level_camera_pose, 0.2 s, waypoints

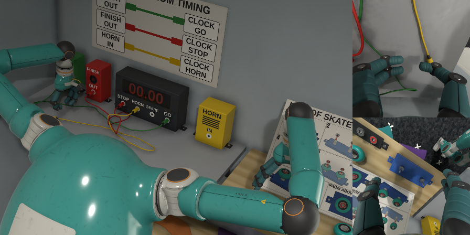R 378 906 1146, -1 100 0, -100 -1 -9, 126, tips 0 -75 146, 12 74 147, -12 74 147. L -340 1012 1667, -5 100 4, -53 0 -85, 29, tips 0 24 130, 12 -22 131, -12 -22 131. Base. Camera 1051, 4 52 85, 100 -8 0
R594726536499600500400499491126t500500500i500500500m500500500 L415753667495600504447500415029t500500500i500500500m500500500 B500500500

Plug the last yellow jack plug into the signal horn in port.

L414753665495600503453500412029i500500499
